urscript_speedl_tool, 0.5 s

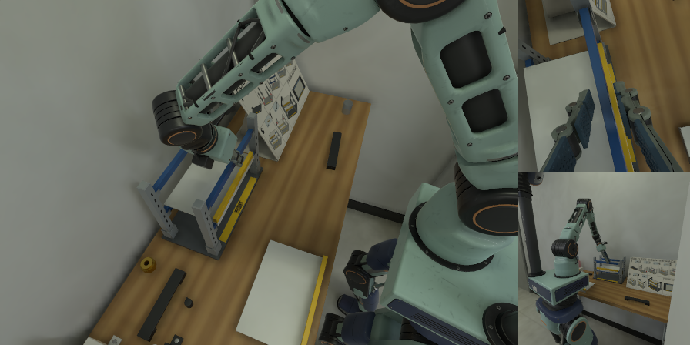R -83 540 471, 19 87 46, 93 -1 -36, 28. Base. Camera 1564, -2 79 62, 100 3 0

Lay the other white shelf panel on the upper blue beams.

speedl(in_tool([0.007, 0.051, -0.075, 0.00, 0.00, 0.00]), a=5)
rq_move(203)
set_base([0.000, 0.000, 0.000])
